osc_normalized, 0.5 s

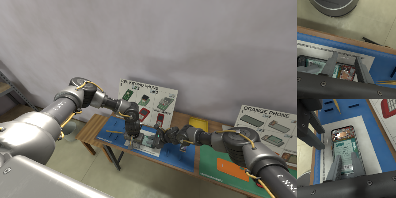R 490 145 24, -1 72 -70, 100 1 0, 24. L 429 217 30, -5 0 -100, 0 100 0, 42. Camera 126 26 775, 68 23 -70, 32 -95 0

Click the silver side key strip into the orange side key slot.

[0.000, 0.001, 0.000, 0.000, 0.000, 0.000, 0.57, 0.001, 0.010, -0.103, 0.000, 0.000, 0.000, 0.29]
